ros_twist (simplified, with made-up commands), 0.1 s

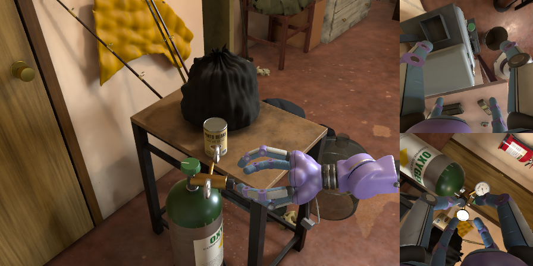R 626 -382 742, 98 -2 -22, 21 -24 95, 63, tips 0 -42 179, 42 0 179, -1 41 179, -42 0 179. L 736 258 892, 0 0 -100, 0 -100 0, 195, tips 0 110 179, 110 0 179, 0 -110 179, -110 0 179. Camera 561 285 1410, 21 -76 -61, -97 -22 -5

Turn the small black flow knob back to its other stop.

right_twist: {linear: {x: 0.047, y: 0.002, z: -0.056}, angular: {x: 0.37, y: -0.27, z: -0.07}}
right_gripper: {position: 0.063}
right_thumb: {thumb_x: 0.000, thumb_y: 0.000, thumb_z: 0.000}
right_index: {index_x: 0.000, index_y: 0.000, index_z: 0.000}
right_middle: {middle_x: 0.000, middle_y: 0.000, middle_z: 0.000}
right_ring: {ring_x: 0.000, ring_y: 0.000, ring_z: 0.000}
left_twist: {linear: {x: 0.000, y: 0.000, z: 0.000}, angular: {x: 0.00, y: 0.00, z: 0.00}}
left_gripper: {position: 0.195}
left_thumb: {thumb_x: 0.000, thumb_y: 0.000, thumb_z: 0.000}
left_index: {index_x: 0.000, index_y: 0.000, index_z: 0.000}
left_middle: {middle_x: 0.000, middle_y: 0.000, middle_z: 0.000}
left_ring: {ring_x: 0.000, ring_y: 0.000, ring_z: 0.000}
